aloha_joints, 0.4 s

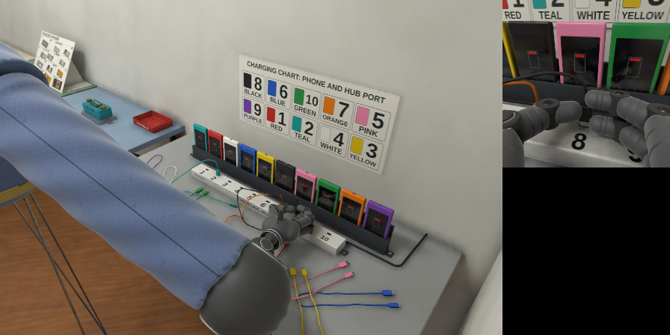R joints 37 63 -93 98 44 -9 155, 775 -394 912, 94 29 -18, 29 -96 -4, 5, tips 0 -17 159, 15 8 161, -15 14 160. Torso joints 910. Base. Camera 39 -950 1661, 58 61 -54, 73 -69 1
[0.641, 1.103, -1.630, 1.711, 0.776, -0.156, 2.713, 0.03, 0.000, -0.017, 0.159, 0.015, 0.008, 0.161, -0.015, 0.014, 0.160, 0.910, 0.000, 0.000, 0.000]

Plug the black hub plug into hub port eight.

[0.634, 1.091, -1.628, 1.691, 0.780, -0.148, 2.716, 0.00, 0.000, 0.005, 0.144, 0.015, -0.012, 0.148, -0.015, -0.004, 0.150, 0.910, 0.000, 0.000, 0.000]
